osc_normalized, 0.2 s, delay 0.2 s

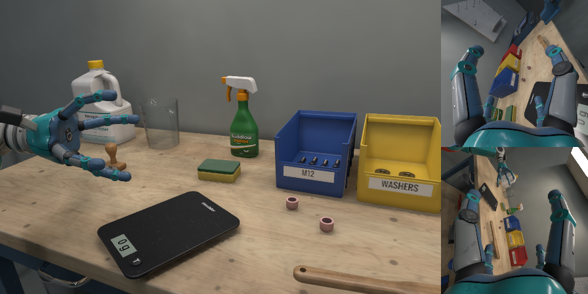R 362 -77 1192, -7 99 -7, 92 10 38, 126, tips 0 -73 123, 72 0 123, 0 72 123, -72 0 123. L 265 450 1104, 90 -43 -8, -44 -89 -15, 122, tips 0 68 123, 68 0 123, 0 -68 123, -68 0 123. Camera 273 -27 1253, 29 89 -36, 94 -33 -6

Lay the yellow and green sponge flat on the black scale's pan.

[0.000, 0.000, 0.000, 0.000, 0.000, 0.000, -1.00, 0.000, 0.000, 0.000, 0.000, 0.000, 0.000, 0.000, 0.000, 0.000, 0.000, 0.000, 0.000, 0.102, 0.095, -0.042, -0.055, 0.132, 0.140, -0.81, 0.000, -0.006, 0.000, 0.000, 0.000, 0.000, 0.000, 0.000, 0.000, 0.000, 0.000, 0.000]
